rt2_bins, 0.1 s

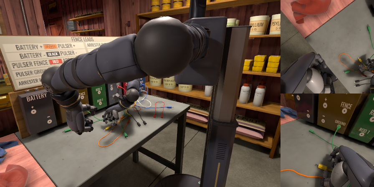R 481 99 22, 14 40 -91, 94 -34 -1, 16, tips 17 25 106, 17 69 108, 6 43 74, -10 41 66, -22 39 60. L 406 354 194, -27 -83 -48, -28 -41 87, 17, tips 17 -25 107, 17 -69 108, 7 -44 75, -10 -41 66, -21 -39 59. Base. Camera 89 818 471, 26 -91 -31, -96 -27 -2

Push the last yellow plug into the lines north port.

0 130 129 123 128 127 129 212 128 128 128 128 128 128 128 128 128 128 128 128 128 128 128 128 128 128 128 128 128 211 128 128 128 128 128 128 128 128 128 128 128 128 128 128 128 128 128 128
